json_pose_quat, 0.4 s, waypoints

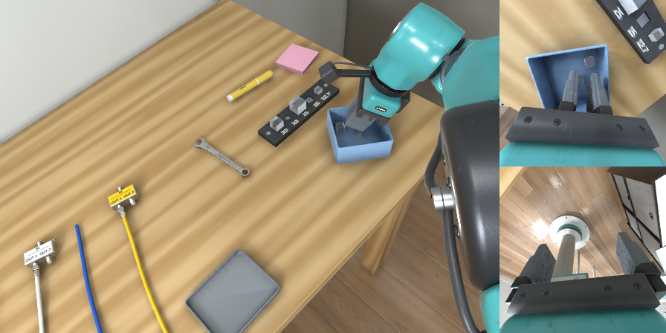R 561 -282 229, 0 0 -100, 0 -100 0, 94. L 784 -38 54, 20 32 -93, 84 -54 0, 16. Camera 386 229 596, 57 -7 -82, -32 -94 -15
{"right": {"position": [0.561, -0.282, 0.229], "rotation": [0.000, 1.000, 0.000, 0.000], "gripper": 0.094}, "left": {"position": [0.784, -0.038, 0.054], "rotation": [0.092, -0.861, -0.470, -0.169], "gripper": 0.016}}

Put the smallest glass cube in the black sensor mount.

{"left": {"position": [0.784, -0.038, 0.026], "rotation": [0.093, -0.861, -0.472, -0.166]}}
